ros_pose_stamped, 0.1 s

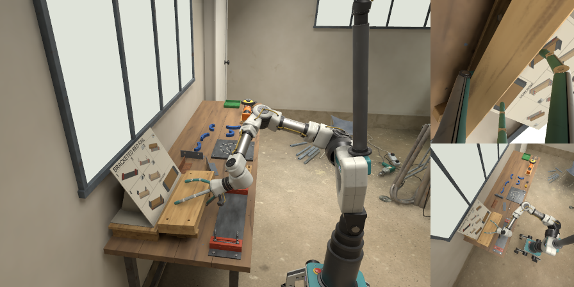R 761 72 73, 86 1 -50, 50 0 86, 129, tips 0 -14 201, 86 50 198, -86 50 199. Base. Camera 432 1161 907, 16 -89 -43, -98 -18 0
pose: {position: {x: 0.7612, y: 0.0721, z: 0.0733}, orientation: {x: 0.610, y: 0.616, z: 0.355, w: 0.350}}
gripper: {position: 0.1290}
thumb: {thumb_x: 0.0000, thumb_y: -0.0138, thumb_z: 0.2007}
index: {index_x: 0.0861, index_y: 0.0497, index_z: 0.1982}
middle: {middle_x: -0.0863, middle_y: 0.0496, middle_z: 0.1988}
base: {forward: 0.0000, left: 0.0000, turn_left: 0.000}

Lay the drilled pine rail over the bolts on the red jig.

pose: {position: {x: 0.7461, y: 0.0719, z: 0.1058}, orientation: {x: 0.610, y: 0.616, z: 0.354, w: 0.350}}
gripper: {position: 0.1138}
thumb: {thumb_x: 0.0000, thumb_y: 0.0042, thumb_z: 0.1942}
index: {index_x: 0.0862, index_y: 0.0494, index_z: 0.1982}
middle: {middle_x: -0.0870, middle_y: 0.0499, middle_z: 0.1981}
